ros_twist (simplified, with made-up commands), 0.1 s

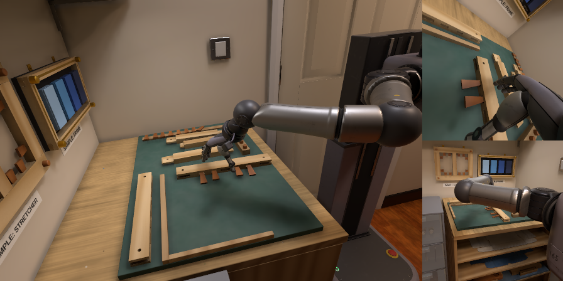R 45 -661 60, 0 -1 -100, -79 -62 0, 81, tips 12 -17 99, 18 92 102, 3 94 103, -10 94 100. Base. Camera 620 -771 449, -87 15 -46, 21 98 -8

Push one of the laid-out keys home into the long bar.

twist: {linear: {x: -0.020, y: -0.090, z: 0.003}, angular: {x: -0.02, y: -0.01, z: -1.36}}
gripper: {position: 0.081}
thumb: {thumb_x: 0.000, thumb_y: 0.033, thumb_z: 0.017}
index: {index_x: 0.000, index_y: 0.000, index_z: 0.000}
middle: {middle_x: 0.000, middle_y: 0.000, middle_z: 0.000}
ring: {ring_x: 0.000, ring_y: 0.000, ring_z: 0.000}
cmd_vel: {linear: {x: 0.000, y: 0.000}, angular: {z: 0.00}}
